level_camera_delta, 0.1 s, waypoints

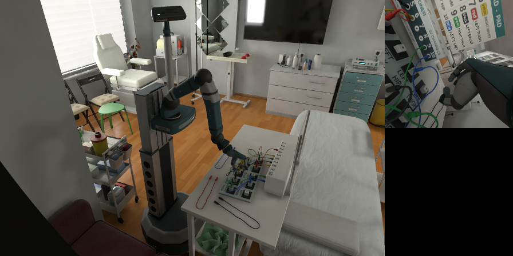R 255 922 1105, 9 86 -50, 93 -25 -26, 10, tips 18 29 106, 18 64 108, 7 44 74. Base. Camera 1915, -1 49 87, 100 3 0

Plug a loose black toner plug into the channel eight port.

R482501487512515492501t500500500i500500500m500499500 B500500500
